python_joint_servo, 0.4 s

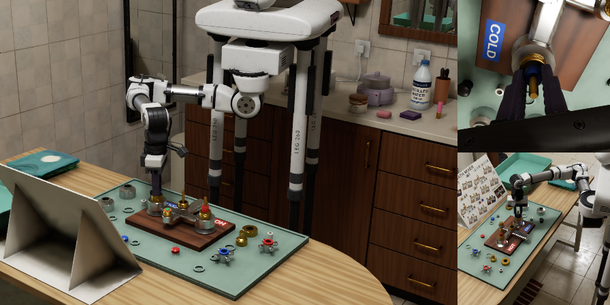R joints 78 93 -85 117 -85 92 -66, 651 -140 105, 0 0 -100, 96 27 1, 19. Torso joints 608. Base. Camera 2271 661 935, -88 -31 -36, -35 94 3
arm.servo_j([1.355, 1.620, -1.492, 2.045, -1.491, 1.613, -1.154])
arm.gripper.move(0.019)
torso.move(0.608)
base.move(0.000, 0.000, 0.000)

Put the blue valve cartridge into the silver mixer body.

arm.gripper.move(0.033)
